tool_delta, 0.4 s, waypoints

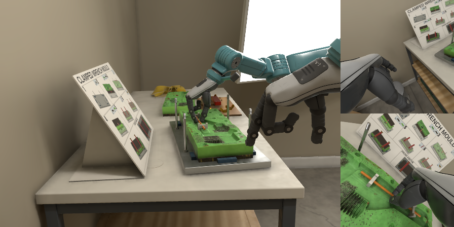R 82 264 985, 0 100 0, -100 0 -3, 0, tips 15 38 124, 16 56 126, 6 45 62. L 172 160 458, 0 94 34, 100 1 -1, 61, tips 15 5 124, 15 -99 125, 6 -44 74. Base. Camera 1136, -1 24 97, 100 5 0

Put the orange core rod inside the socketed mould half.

R500500500500500500506t500494500i499506500m500500502 L500500500t500500500i500500500m500500500 B500500500
